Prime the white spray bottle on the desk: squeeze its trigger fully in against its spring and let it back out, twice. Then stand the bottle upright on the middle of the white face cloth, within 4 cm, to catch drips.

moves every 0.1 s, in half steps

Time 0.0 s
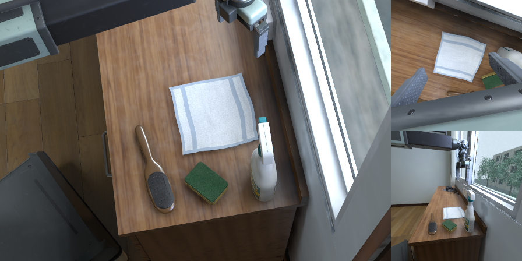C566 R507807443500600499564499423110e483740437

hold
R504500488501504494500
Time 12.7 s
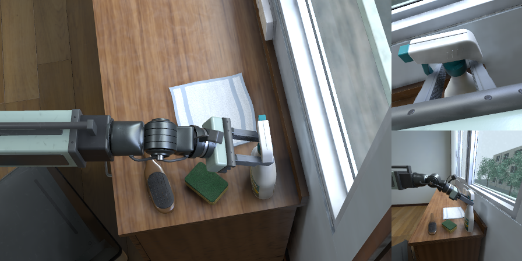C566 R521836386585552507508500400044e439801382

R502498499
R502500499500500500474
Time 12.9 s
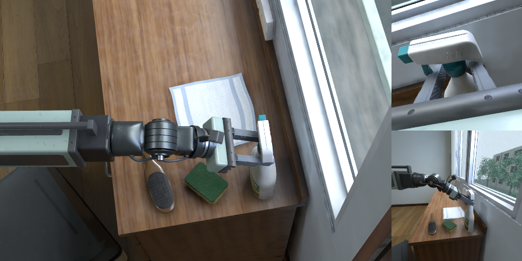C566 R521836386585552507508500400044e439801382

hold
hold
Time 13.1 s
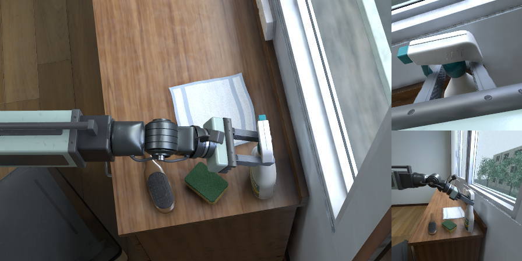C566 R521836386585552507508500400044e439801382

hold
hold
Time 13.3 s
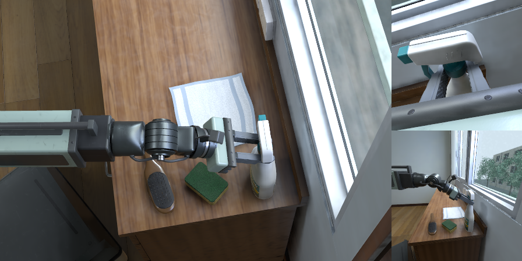C566 R521836386585552507508500400033e439801382

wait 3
R498494501
R498482501e498482501
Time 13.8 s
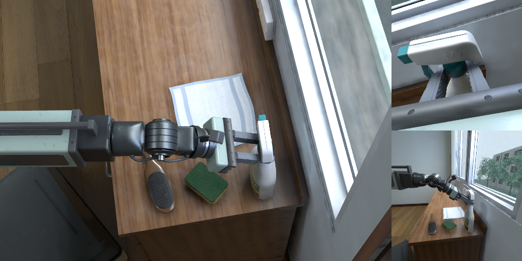C566 R521836386585552507508500400033e439800382

R500468500e500470500
R499462498e500466500
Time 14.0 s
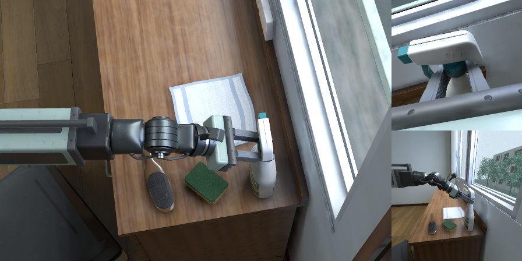C566 R521834386585552507508500400033e440797382

R497468499e497478499
Re498492501
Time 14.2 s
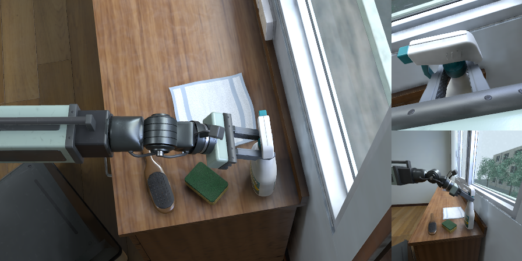C566 R521829386585552507508500400033e439794382

hold
hold
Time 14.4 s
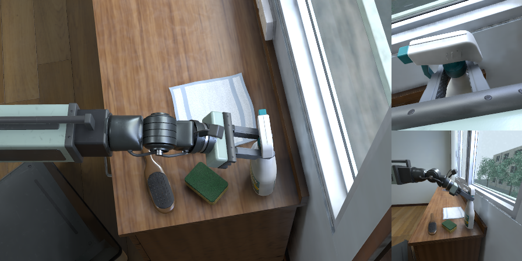C566 R521829386585552507508500400033e439794382

hold
R485498520500508500500
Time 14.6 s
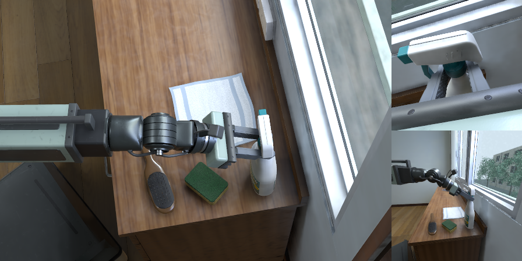C566 R521829386585552507508500400033e439794382

R471498542500518500500
R459498564500524500500
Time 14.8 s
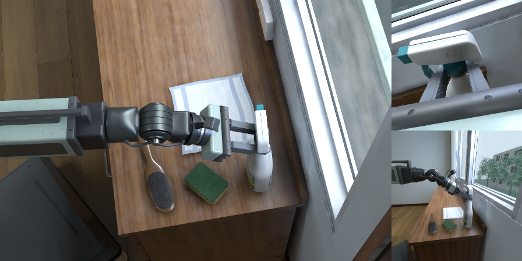C566 R520829389585552503503499400033e436794389

R453498576502528499500
R447498582502530499500
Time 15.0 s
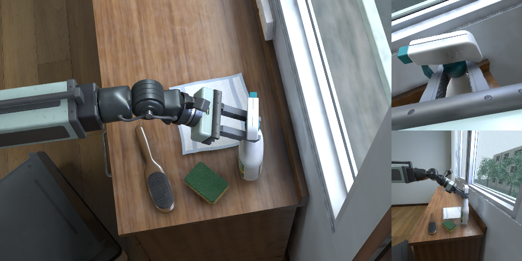C566 R515829396585553493493499400033e432794401

R446498581502532499500
R448498579502532499500
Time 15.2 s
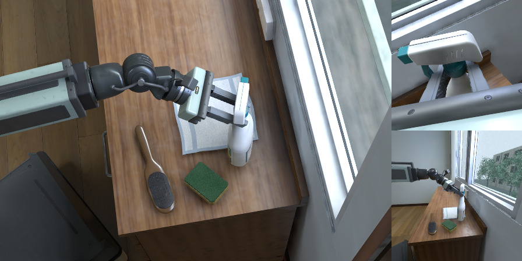C566 R508829407583552480478499403033e428794414

R451498580502530499500
R448498579502530499500
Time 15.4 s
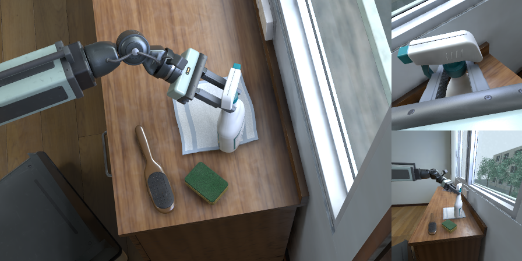C566 R502829416580552471466499406033e425794426

R450498576502530499500
R458498563502526499500
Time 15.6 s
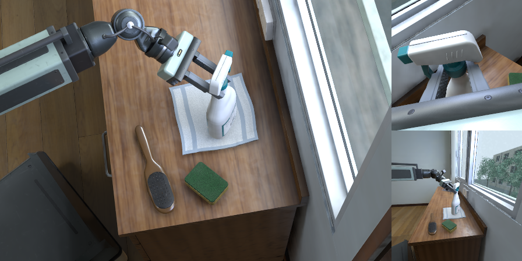C566 R497829424576552462456500410033e423794438

R470498545502518499500
R485498520500510500500
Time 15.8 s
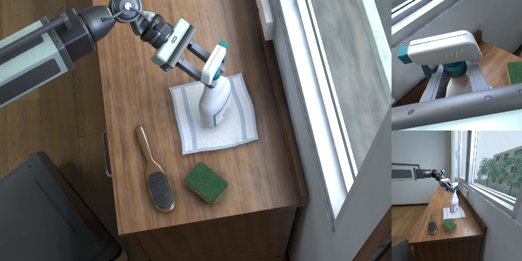C566 R493829430574552457449500414033e422794446

R496498505
R500498500
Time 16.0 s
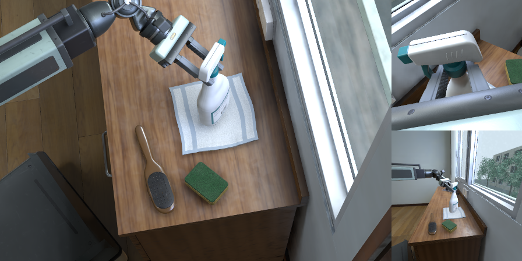C566 R493829430573552455448500415033e423794447

hold
hold
hold
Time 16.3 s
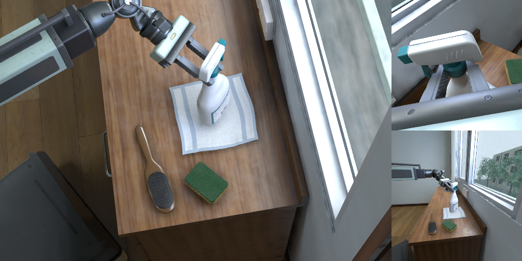C566 R493829430573552455448500415033e423794447

hold
R497498499
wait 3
R498502501e498508501
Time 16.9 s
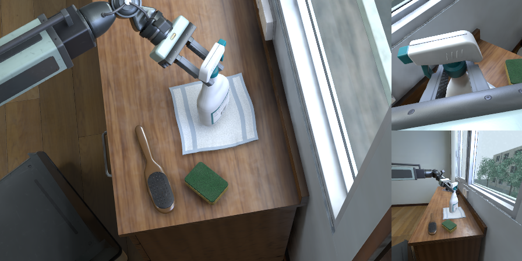C566 R493829430573552455448500415033e423794447

R498514501e498520501
R498528501e497532499
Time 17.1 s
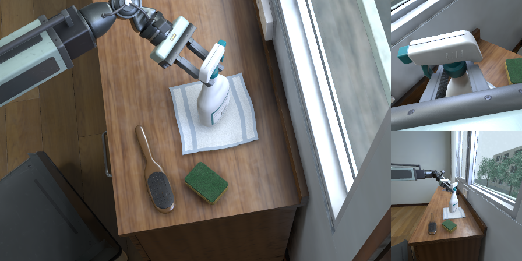C566 R493830430573552455448500415033e423795447

R499530498e497534499
R499520498e497526499
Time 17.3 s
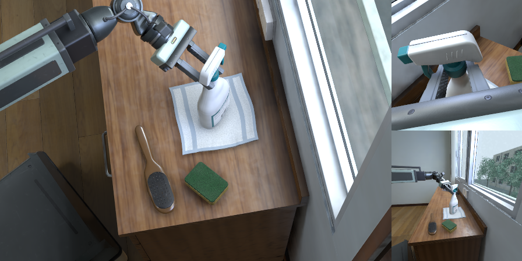C566 R493834430573552455448500415033e423799447

R497506499e500512500
Re502504499
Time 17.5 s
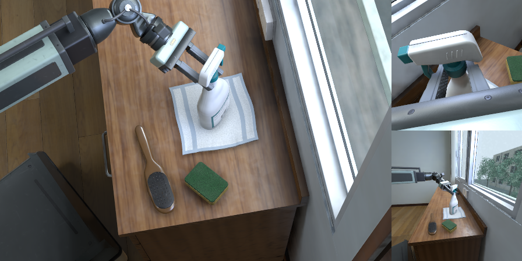C566 R492834430573551455448501415033e422800447

hold
hold
R502510499501500504511
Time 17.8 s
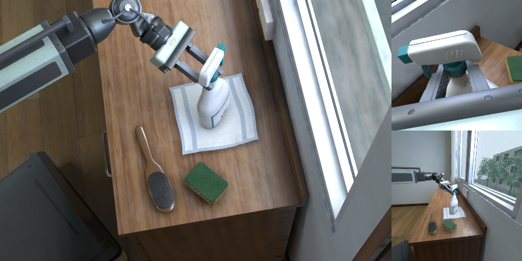C566 R492834430573551455448500415033e422800447

hold
hold
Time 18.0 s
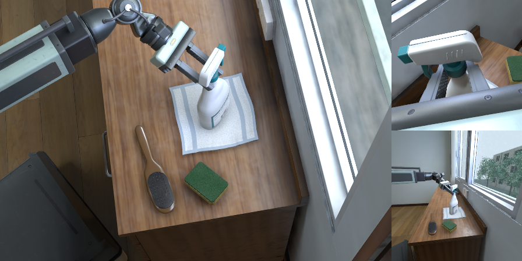C566 R493834430573551455448500415033e422800447

hold
hold
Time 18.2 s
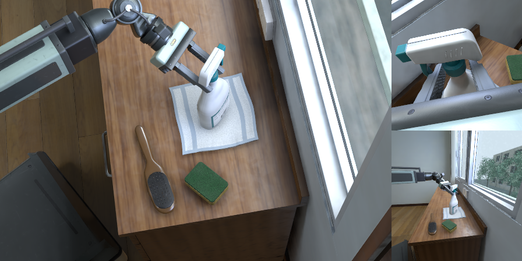C566 R493835430573552455448500415044e422800447

R500502500500500500500
hold
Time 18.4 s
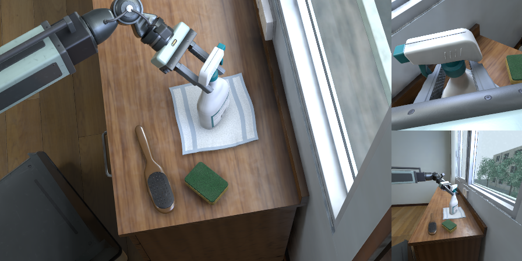C566 R493835430573552455448500415044e423800447

hold
R479500512
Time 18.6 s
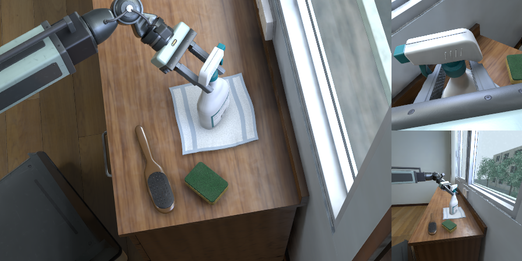C566 R493836430573552456448500415044e423800447

R458500527
R440500536
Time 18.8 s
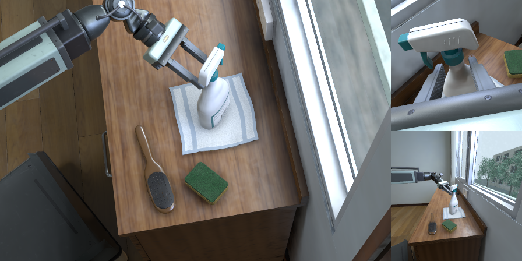C566 R488835433573552456448500415044e419800449

R435500540498500501540
R440500536498500501540
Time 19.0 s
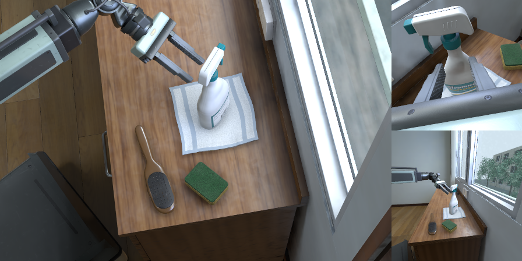C566 R481835437573552455448500415044e412800453

R453502527500500500540
R474502515500500500540
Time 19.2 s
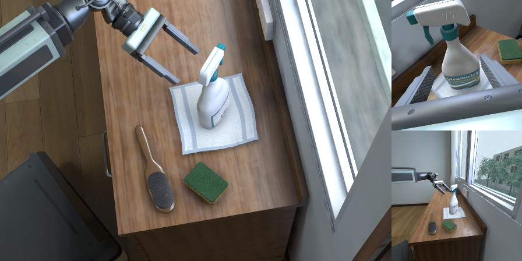C566 R476835441573552455448500415082e407800455

R493500505500500500528
hold
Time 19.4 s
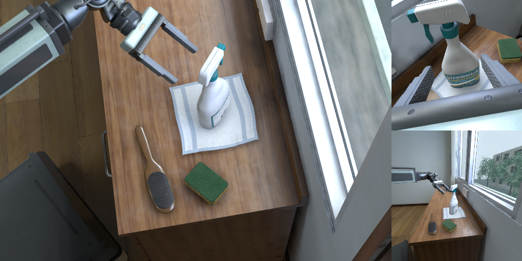C566 R475835441573552455448500415086e406800455

hold
hold
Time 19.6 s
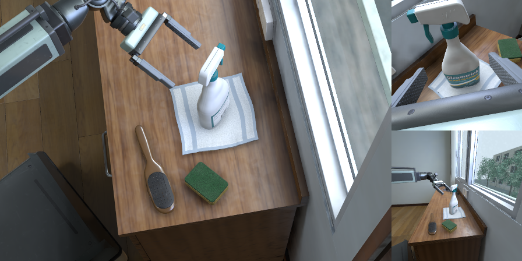C566 R475835441573552455448500415110e407800455

hold
hold
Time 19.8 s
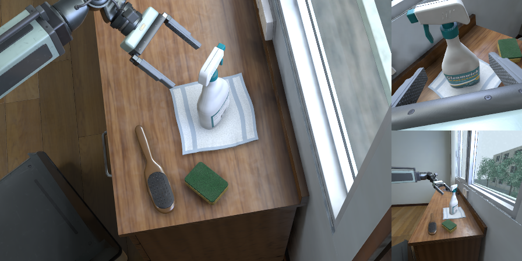C566 R475835441573552456448500415110e407800455

hold
hold
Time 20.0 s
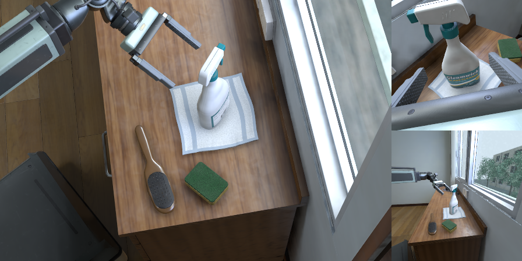C566 R475835441573552456448500415110e407800455

hold
hold
